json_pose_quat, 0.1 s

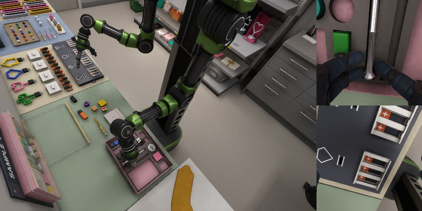R 422 -360 958, 0 0 -100, -87 -50 0, 126, tips 0 -75 146, 12 74 147, -12 74 147. L 477 325 892, 1 -7 -100, -8 99 -7, 13, tips 0 16 145, 12 -15 147, -12 -14 147. Base. Camera 612 554 1730, -43 -41 -80, -83 54 16
{"right": {"position": [0.422, -0.360, 0.958], "rotation": [0.001, 0.866, -0.500, -0.001], "gripper": 0.126, "thumb": [0.000, -0.075, 0.146], "index": [0.012, 0.074, 0.147], "middle": [-0.012, 0.074, 0.147]}, "left": {"position": [0.477, 0.325, 0.892], "rotation": [0.004, -0.040, 0.999, -0.033], "gripper": 0.013, "thumb": [0.000, 0.016, 0.145], "index": [0.012, -0.015, 0.147], "middle": [-0.012, -0.014, 0.147]}, "base": [0.000, 0.000, 0.000]}

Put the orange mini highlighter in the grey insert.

{"left": {"position": [0.486, 0.295, 0.923], "rotation": [0.002, 0.012, 0.999, -0.033], "middle": [-0.012, -0.015, 0.147]}}
